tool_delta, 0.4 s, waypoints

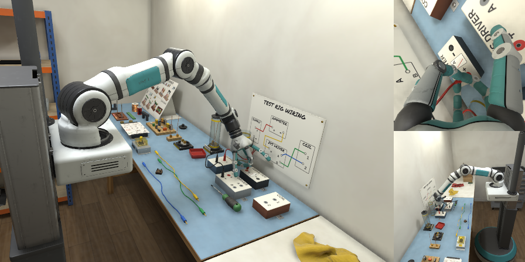R 282 594 1119, 44 83 -35, -26 49 83, 5, tips 0 -2 131, 89 -29 145, 6 5 131, -16 13 131, -90 -29 145. Base. Camera 665, 2 36 93, 100 -7 0

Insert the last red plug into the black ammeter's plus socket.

R503504502498501500501t500521477i500500499m485483480r515487485l501500500 B500500500
